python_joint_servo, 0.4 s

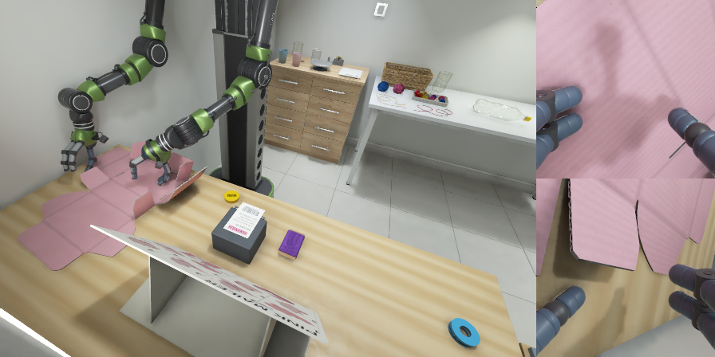R joints 8 15 64 4 -73 -30, 647 -244 43, 68 26 -68, 63 25 73, 64, tips 0 -40 145, 12 41 147, -12 41 147. L joints -16 6 69 67 -31 102, 569 -10 36, 30 -32 -90, 61 -66 43, 66, tips 0 42 146, 12 -41 146, -12 -41 146. Torso joints 707. Base. Camera 1028 608 619, -72 -26 -64, -39 92 7
right.servo_j([0.139, 0.268, 1.115, 0.061, -1.276, -0.522])
right.gripper.move(0.064)
right.move_thumb(0.000, -0.040, 0.145)
right.move_index(0.012, 0.041, 0.147)
right.move_middle(-0.012, 0.041, 0.147)
left.servo_j([-0.287, 0.103, 1.208, 1.171, -0.533, 1.781])
left.gripper.move(0.066)
left.move_thumb(0.000, 0.042, 0.146)
left.move_index(0.012, -0.041, 0.146)
left.move_middle(-0.012, -0.041, 0.146)
torso.move(0.707)
base.move(0.000, 0.000, 0.000)

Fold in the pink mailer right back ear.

right.servo_j([0.061, 0.297, 1.108, 0.073, -1.304, -0.641])
right.gripper.move(0.069)
right.move_thumb(0.000, -0.045, 0.145)
left.servo_j([-0.284, 0.105, 1.151, 1.308, -0.524, 1.635])
left.gripper.move(0.083)
left.move_index(0.012, -0.060, 0.146)
left.move_middle(-0.012, -0.056, 0.148)
torso.move(0.705)
base.move(0.000, 0.000, 0.001)
